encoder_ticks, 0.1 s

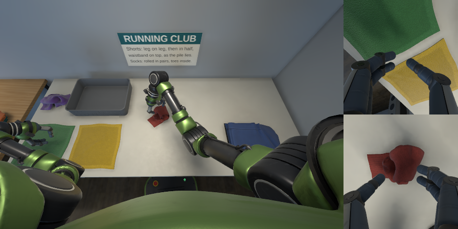R joints -24 27 82 34 -114 87, 550 34 901, 9 -11 -99, 63 -76 14, 59, tips 0 -39 145, 12 38 147, -12 38 147. L joints 59 27 85 44 -115 95, 407 635 928, 0 0 -100, 72 -69 0, 20, tips 0 19 145, 12 -18 147, -12 -18 147. Torso joints 631. Base. Camera 99 -4 1619, 48 -6 -88, -11 -99 0
1770,2356,2984,2434,749,3043,59,0,-39,145,12,38,147,-12,38,147,2724,2358,3019,2548,737,3130,20,0,19,145,12,-18,147,-12,-18,147,631,0,0,2048

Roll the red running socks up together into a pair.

1789,2353,2981,2462,760,3061,60,0,-38,145,12,38,147,-12,38,147,2724,2358,3020,2548,737,3130,20,0,19,145,12,-17,147,-12,-18,147,631,0,0,2048
